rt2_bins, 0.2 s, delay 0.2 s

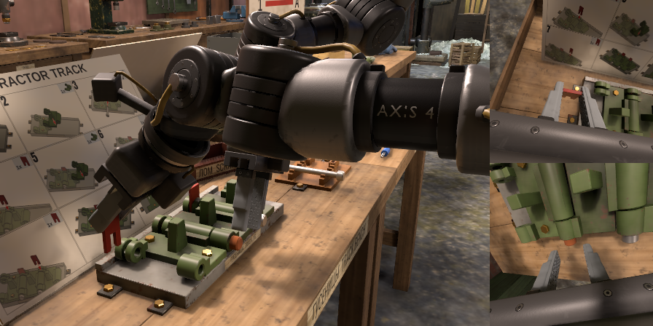R 458 -36 67, 14 33 -93, -37 -86 -35, 36. L 607 93 135, 61 -27 -74, -40 -92 0, 25. Base. Camera 427 618 380, 5 -94 -33, -100 -5 0

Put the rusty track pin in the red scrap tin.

0 131 130 119 128 128 128 171 128 128 128 128 128 128 232 128 128 128
